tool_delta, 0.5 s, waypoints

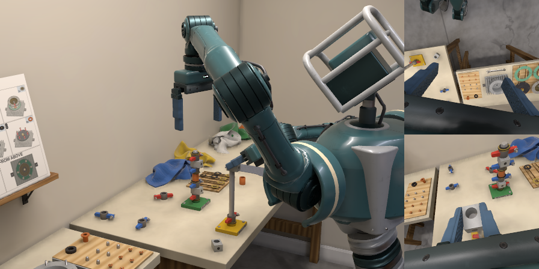R 96 552 1505, -74 57 36, 44 2 90, 27. L -9 297 1109, 0 100 0, -75 0 -67, 110. Base. Camera 1605, 0 29 96, 100 0 0

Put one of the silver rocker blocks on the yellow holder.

R419503558500500500496 L500500500
